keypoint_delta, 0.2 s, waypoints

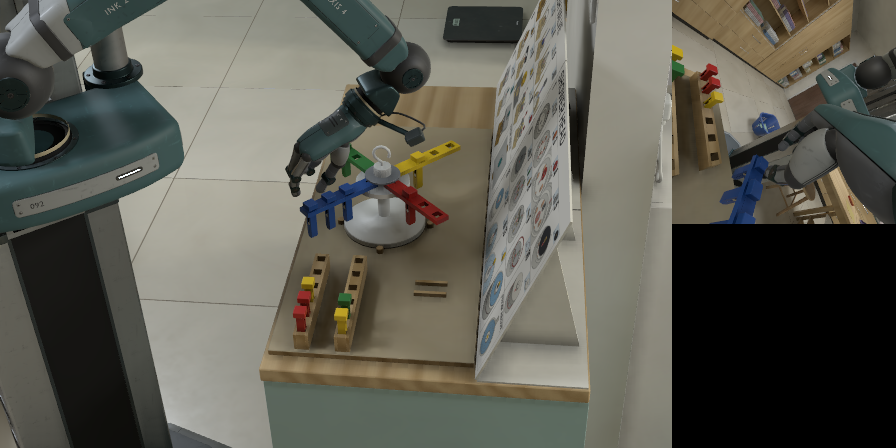R -99 912 1355, -31 94 11, -85 -23 -48, 15, tips 15 25 125, 15 68 126, 6 43 74. Base. Camera 1061, -4 59 81, 100 6 0

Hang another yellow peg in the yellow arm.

R497502484509497524503501515t500500500i500500500m500500500 B500500500
